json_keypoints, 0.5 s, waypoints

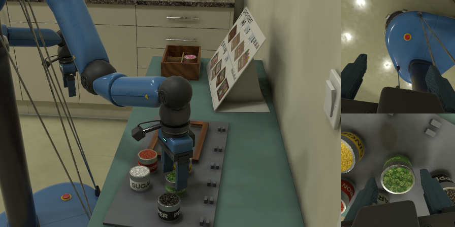R 240 -712 913, 0 0 -100, 2 -100 0, 68. L 165 216 773, 0 0 -100, 0 -100 0, 94. Base. Camera -123 -1515 1542, 36 81 -46, 92 -40 1
{"right": {"points": [240.1, -711.8, 1033.2, 239.2, -667.7, 913.3, 240.9, -755.3, 913.1]}, "left": {"points": [165.2, 216.0, 893.4, 165.1, 159.0, 773.4, 165.2, 273.0, 773.4]}, "base": [0.0, 0.0, 0.000]}

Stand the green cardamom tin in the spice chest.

{"right": {"points": [240.1, -712.0, 1029.1, 239.7, -688.2, 909.1, 240.7, -735.8, 909.1]}, "base": [0.0, 0.1, 0.000]}
